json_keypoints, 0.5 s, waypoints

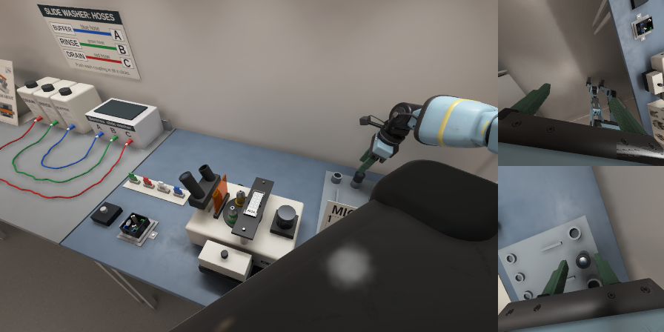R 376 -674 114, 22 13 -97, 51 -86 0, 49. L 348 326 406, 0 -1 -100, 0 -100 1, 110. Base. Head -32 44. Camera 102 -44 652, 61 -38 -69, -53 -85 0
{"right": {"points": [350.2, -689.9, 229.8, 358.8, -644.4, 113.8, 394.0, -704.0, 113.7]}, "left": {"points": [347.8, 326.6, 525.8, 347.8, 261.0, 406.2, 348.2, 391.0, 405.4]}, "base": [0.0, 0.0, 0.000], "head": [-0.559, 0.768]}

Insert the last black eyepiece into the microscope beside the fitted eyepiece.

{"right": {"points": [346.3, -692.8, 175.9, 355.0, -647.2, 60.0, 390.1, -706.8, 59.8]}, "left": {"points": [348.1, 326.9, 525.7, 348.0, 261.2, 406.0, 348.4, 391.2, 405.3]}, "base": [-0.2, 0.1, 0.000], "head": [-0.561, 0.770]}
